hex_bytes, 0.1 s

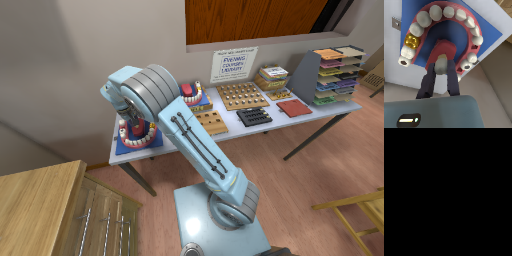R -305 501 433, 0 100 0, -57 0 -82, 23. Base. Head -14 51. Camera 1534, 0 78 63, 100 0 0

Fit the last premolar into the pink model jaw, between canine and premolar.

7C491982C80C7F98ABC46800800800800800
